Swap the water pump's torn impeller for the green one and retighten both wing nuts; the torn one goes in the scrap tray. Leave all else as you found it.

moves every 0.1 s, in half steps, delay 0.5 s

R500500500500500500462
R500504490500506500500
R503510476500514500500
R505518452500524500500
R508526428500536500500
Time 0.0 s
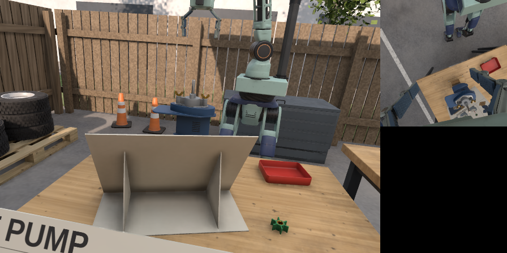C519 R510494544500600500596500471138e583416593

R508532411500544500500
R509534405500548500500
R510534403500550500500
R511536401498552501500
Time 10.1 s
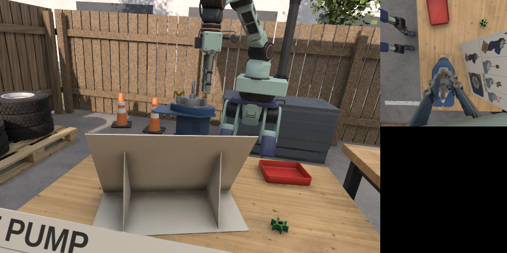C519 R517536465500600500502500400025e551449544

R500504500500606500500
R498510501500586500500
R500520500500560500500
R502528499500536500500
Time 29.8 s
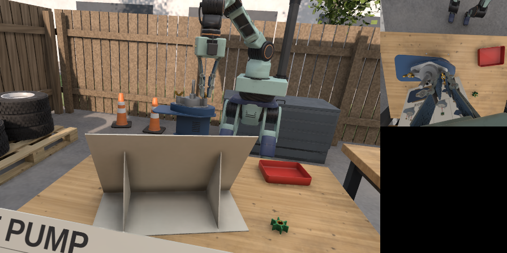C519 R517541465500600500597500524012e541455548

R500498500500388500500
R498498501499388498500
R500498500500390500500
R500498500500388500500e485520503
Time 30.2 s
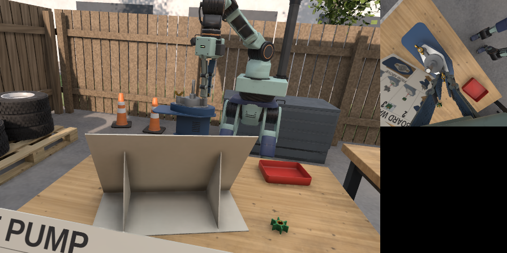C519 R517541465500600500546500589012e537459549

R499498498500388500500
R499498498500386500500
R499498498500412500500
R499498498500456500500
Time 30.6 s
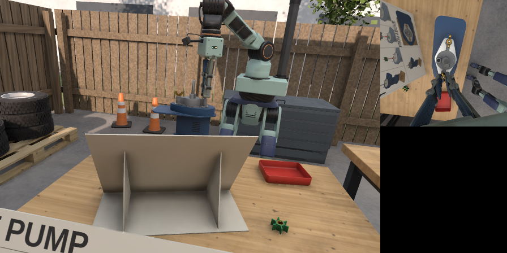C519 R517541465500600500455500589012e532463551

hold
hold
R499498498500500500513
hold
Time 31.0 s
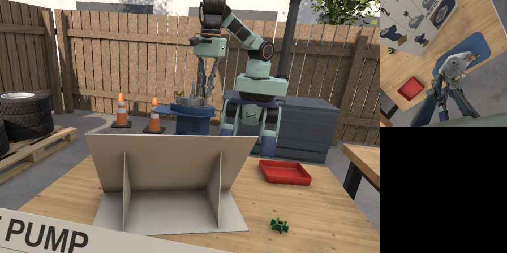C519 R517541465500600501406499533012e530467551

hold
hold
R501498502500504500500
R501486502500516500500
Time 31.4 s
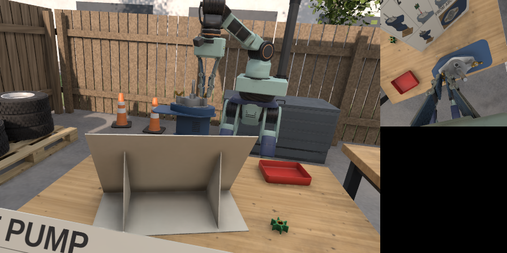C519 R516541465500600501404499528015e530467551

R500474500500534500500
R502476499500560500500e509488499
R500486500500582500500e507488500
R500494500500594500500e510486500
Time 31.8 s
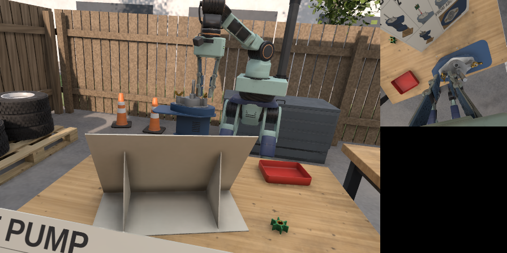C519 R517540465500600501404500529025e530467551

R502498499500598500500
R502500499500600500500
R498500501500600500500
R498500501500598500500e510488497
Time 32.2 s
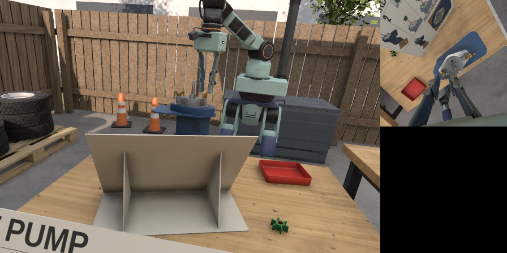C519 R517536465500600501424500566025e532464551

R500500500500600500500
R500500500500600500500
R500500500500602500500
R500500500500598500500e512490496
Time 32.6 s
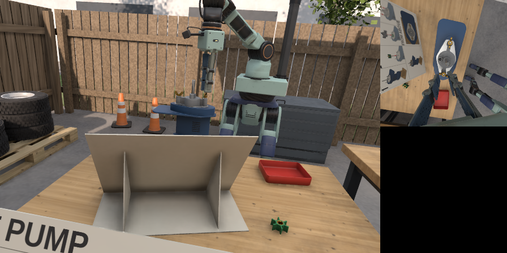C519 R517536465500600500488500599025e535460550

R500500500500598500500
R500500500500600500500
R503500500500600500500
R500504500500590500500e511492495
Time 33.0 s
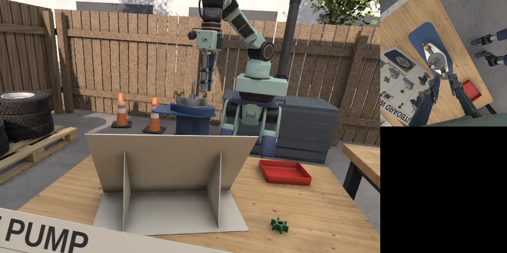C519 R516536465500600500552500585025e537458550

R498508501500580500500
R500522500502558499500
R502528499500536500500
R500520500500518500500
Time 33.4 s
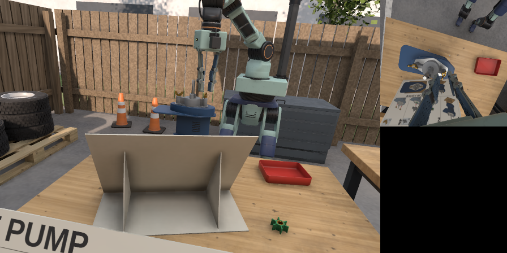C519 R517536465500600500598500519025e541454549

R498506501
hold
hold
R500500500500500500475
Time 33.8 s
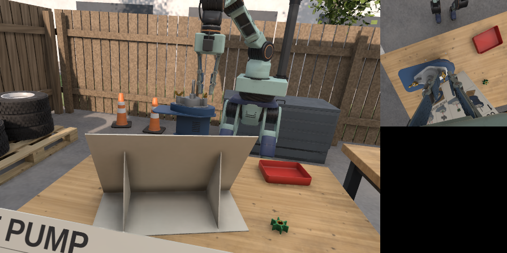C519 R517540465500600500596500474025e543454547

hold
hold
hold
hold
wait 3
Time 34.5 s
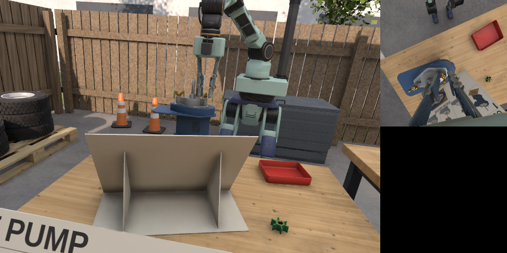C519 R517541465500600500596500471025e542454547

hold
hold
R500498500500472500500
R500498500500426500500
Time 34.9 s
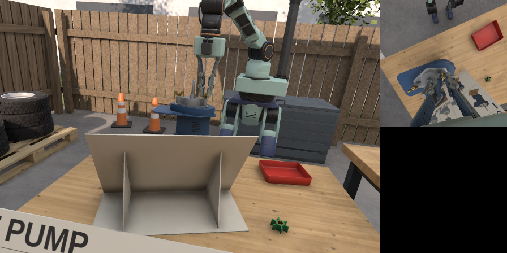C519 R517541465500600500596500471012e542454547

R500498500500394500500e478514511
R500496500500382500500
R500496500500380500500
R500494500500384500500
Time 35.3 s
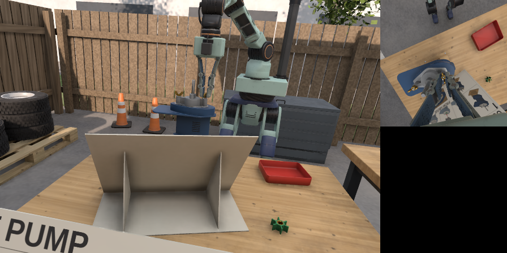C519 R517541465500600500596500473012e542454547

R500494500499382498500
R500494500499382498500e479520508
R500492500500382500500
R500492500500382500500
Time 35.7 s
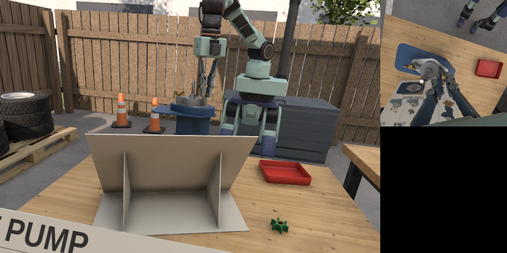C519 R517541465500600500581500558012e538457549

R500494500499396498500
R500502500500426497500
R500502500500458500500
R501500502500482500500e494506502
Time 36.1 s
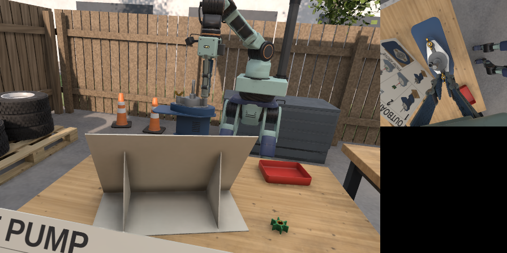C519 R517540465500600501507499600012e534461550

hold
R500502500500500500500
hold
hold
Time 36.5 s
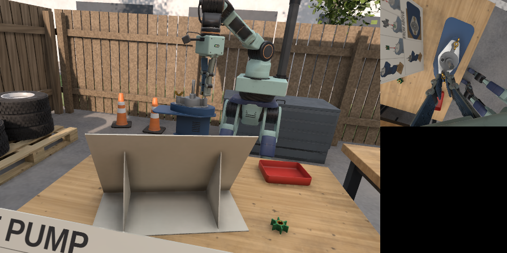C519 R517539465500600500451500587012e533463551

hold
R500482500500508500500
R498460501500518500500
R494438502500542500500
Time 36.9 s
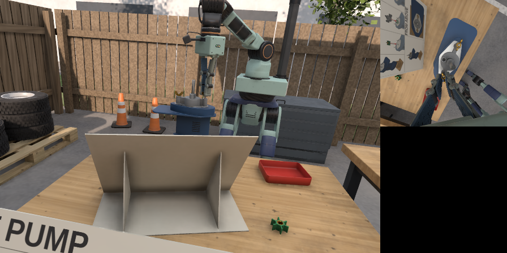C519 R517540465500600500449500586012e532464551

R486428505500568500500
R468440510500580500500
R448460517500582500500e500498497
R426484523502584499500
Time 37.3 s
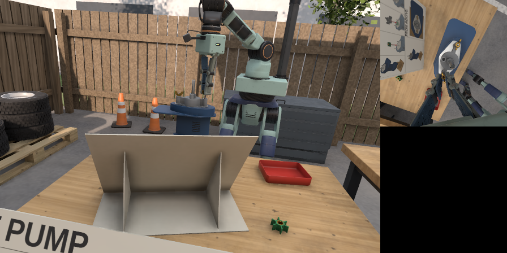C519 R517537465500600500453500588012e532463551

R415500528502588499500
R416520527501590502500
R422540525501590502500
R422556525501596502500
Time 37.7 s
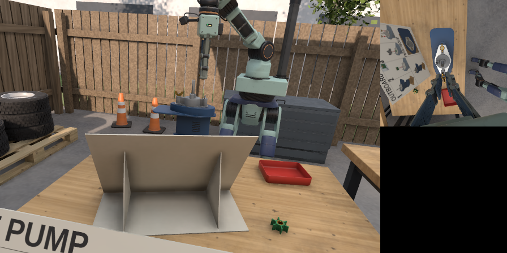C519 R512524467500600500501500600012e536457551

R422568525501600502500
R441582517500600503500
R460592513500600503500e477532506
R479584508500580503500
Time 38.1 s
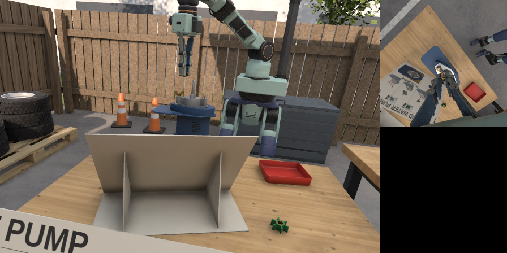C519 R493527473501600500568499573012e533462550

R486568505500556500500
R494544502500530500500
R498528501
R500514500
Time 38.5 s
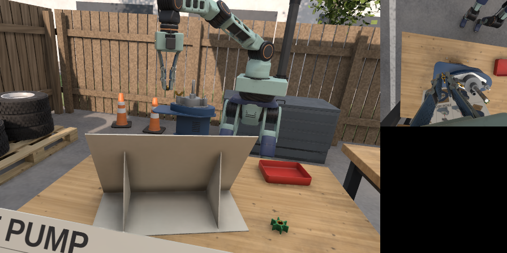C519 R480544478500600500600500507012e529470550

R501504502500498500513
R500502500
hold
hold
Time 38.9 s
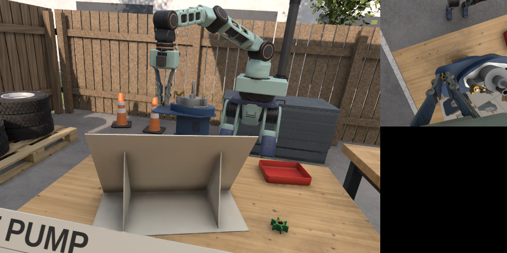C519 R478554478500600500598500480012e527474550

hold
hold
R500482500
R502462499500508500500
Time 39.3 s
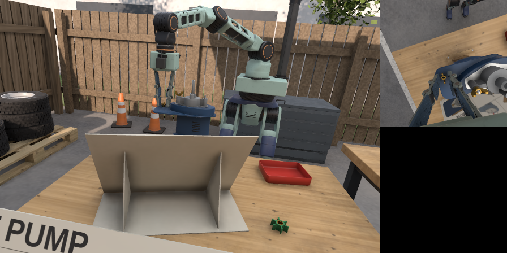C519 R478556478500600500598500480025e527474550

R505444497500542500500
R511438495500580500500
R516434491500598500500
R521438488500600500500e520478491
R526456482500596500500
R535476477500592500500
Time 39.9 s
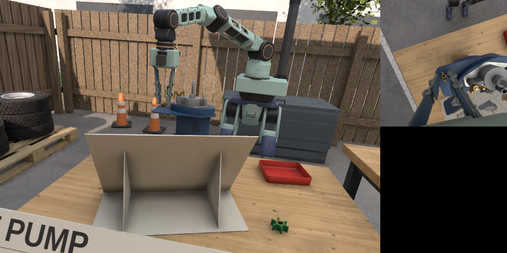C519 R478552478500600500598500478025e528473550

R545492470500592500500
R549502468499588498500
R537516476499568498500
R519528489500536500500
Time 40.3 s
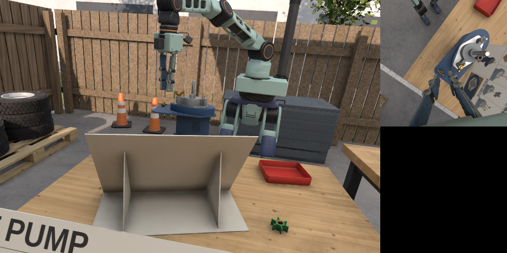C519 R482537476500600500556500417025e533466547

R507530495500514500500
R502524499
R500516500
hold
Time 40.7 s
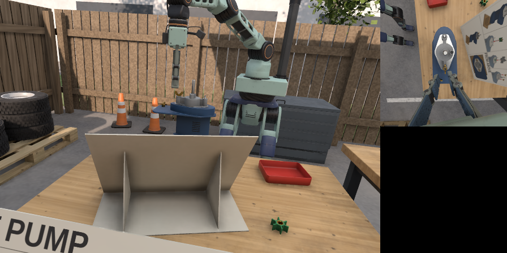C519 R491535470500600499494499400025e538463544

hold
hold
R498498501500500500475
hold
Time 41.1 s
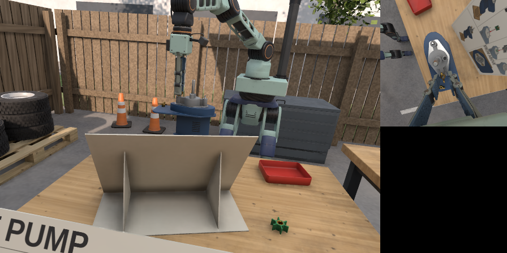C519 R493541469500600500483500401025e538463544

R500500500
hold
R500500497
hold
R500500497500494500500
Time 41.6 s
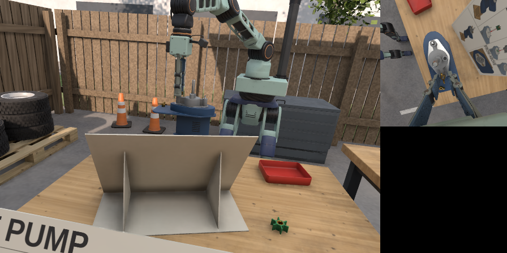C519 R492541469500600499483499401018e538463544

R500500497500486500500
R500500497500472500500
R500500497500456500500
R500500497500432500500e489510505
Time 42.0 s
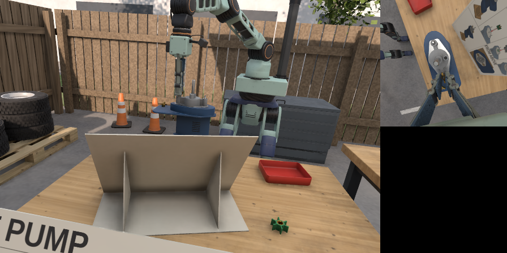C519 R493541469500600500483500401012e538463544

R500500497500408500500
R500500497500394500500
R500500497500386500500
R500500497500386500500
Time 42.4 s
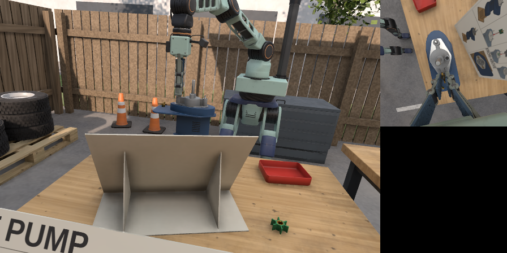C519 R493541469500600500494500400012e538463544

R500500497500386500500
R500500497499384498500e486514508
R500498497499386498500
R500498497500384500500
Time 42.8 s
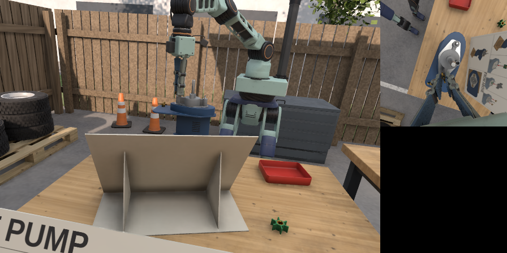C519 R493541469500600500562500422012e535465545

R500498497500386500500
R500498497499386498500
R500498497499384498500e486516508
R500498497499384498500
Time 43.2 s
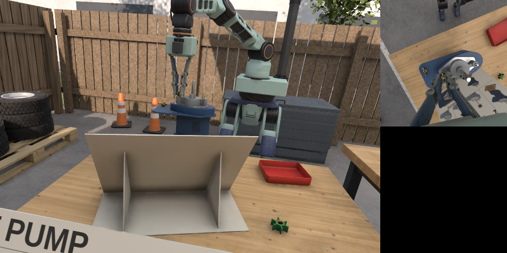C519 R493541469500600500599500484012e534467546

R500498497497386500500
R500498497497384500500
R499498496499386498500
R499498496500388500500
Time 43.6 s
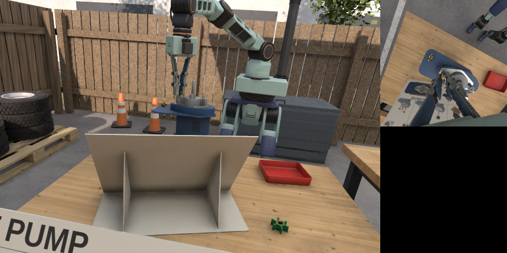C519 R493541469500600501578500563012e532469547

R499498496498388501500
R499498496497408500500e492510506
R499498496497442500500
R499498496497464500500
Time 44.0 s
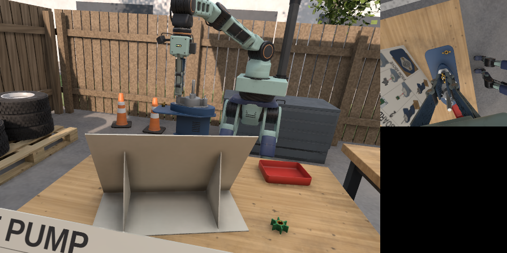C519 R493541469500600501493499600012e530472548

R499498496497474500500
R499498496497476500500
R499498496498476501500
R501498494498476501500e496508501
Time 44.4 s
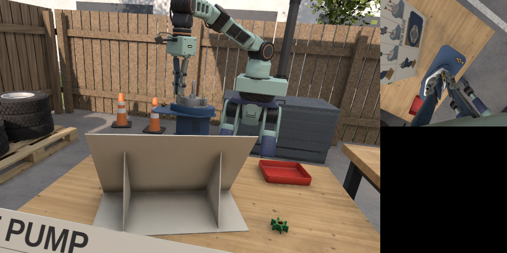C519 R493541469500600501432499573012e529473548

R502500496500474500500e483536507
R503498493497478500500e472562505
R499498496497488500500e475564503
hold
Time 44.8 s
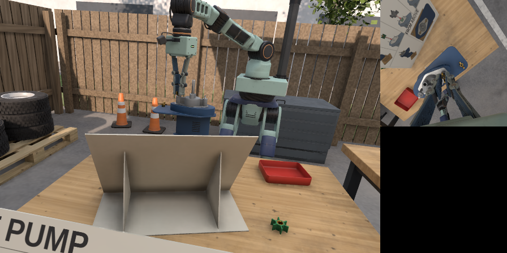C519 R493541469500600501416500554012e528474549

hold
R499496496
hold
R499496496497500500513
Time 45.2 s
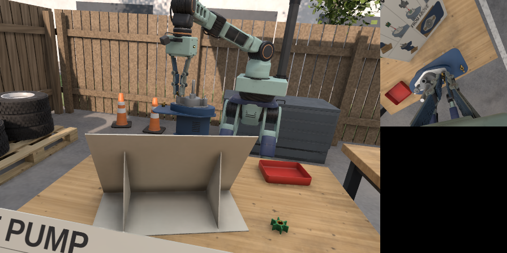C519 R493541469500600502408499540012e525480549

hold
hold
hold
R500496500500506500500
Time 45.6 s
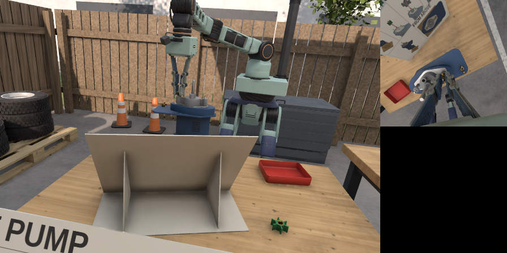C519 R493542469500600501408500539012e524485549

R500482503500520500500
R500474503500542500500e504492495
R501478502500568500500e504496495
R500490500500588500500
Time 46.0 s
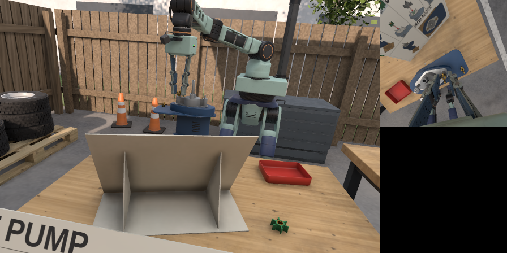C519 R492541469500600500408500538025e524485550

R500496500500606500500
R500498500500618500500
R500500500500620500500e500498497
R500500500502618499500
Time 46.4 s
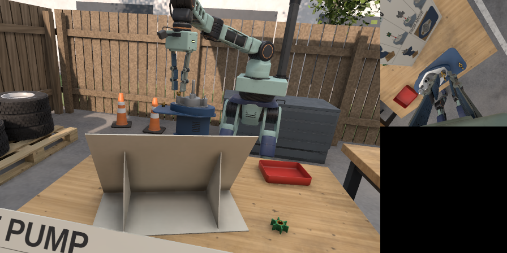C519 R493537469500600500424500565025e524483549

R500502500502618499500
R500500500500620500500e501496504
R501500502500622500500
R500500500500620500500
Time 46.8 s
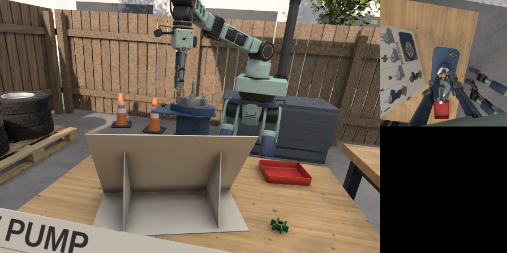C519 R492536469500600500486500599025e525481549

R500500500500618500500e500498500
R500500500500620500500
R498500501500620500500
R500498500500618500500e501496502
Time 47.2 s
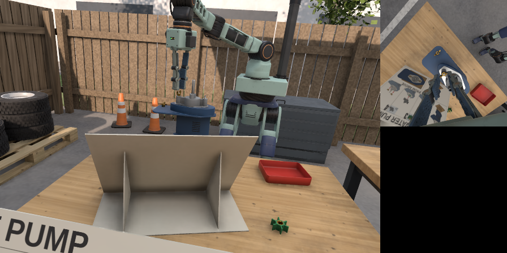C519 R493536469500600500569500573025e525481549

R501500502500620500500
R500502500500620500500
R500500500500620500500e502496499
R502498499500620500500
